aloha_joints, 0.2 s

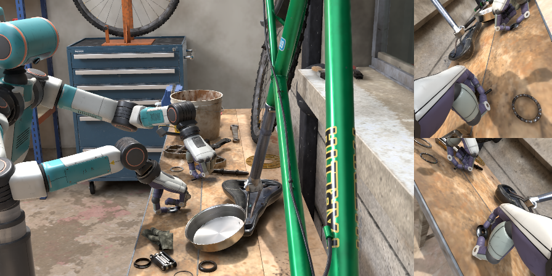R joints 62 66 -48 101 74 -58 3, 604 -321 -4, 2 1 -100, 90 43 2, 6, tips 17 28 104, 18 66 105, 7 33 78, -8 29 71, -17 30 63. L joints 79 10 -60 73 59 -68 0, 669 -89 -3, 0 0 -100, -61 79 0, 0, tips 18 -39 103, 20 -53 103, 7 -33 79, -8 -30 72, -17 -31 63. Torso joints 202. Camera 724 -1623 607, -2 96 -29, 100 1 -2
[1.376, 0.177, -1.047, 1.266, 1.031, -1.189, -0.003, 0.00, 0.018, -0.039, 0.103, 0.020, -0.053, 0.103, 0.007, -0.033, 0.079, -0.008, -0.030, 0.072, -0.017, -0.031, 0.063, 1.082, 1.158, -0.838, 1.756, 1.290, -1.019, 0.049, 0.07, 0.017, 0.028, 0.104, 0.018, 0.066, 0.105, 0.007, 0.033, 0.078, -0.008, 0.029, 0.071, -0.017, 0.030, 0.063, 0.202]

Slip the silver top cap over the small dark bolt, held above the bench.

[1.375, 0.179, -1.046, 1.267, 1.031, -1.189, -0.004, 0.00, 0.017, -0.042, 0.102, 0.020, -0.049, 0.101, 0.007, -0.032, 0.075, -0.008, -0.029, 0.068, -0.016, -0.030, 0.060, 1.086, 1.152, -0.839, 1.752, 1.288, -1.024, 0.050, 0.00, 0.017, 0.031, 0.103, 0.018, 0.063, 0.104, 0.007, 0.032, 0.074, -0.008, 0.028, 0.068, -0.016, 0.031, 0.061, 0.202]
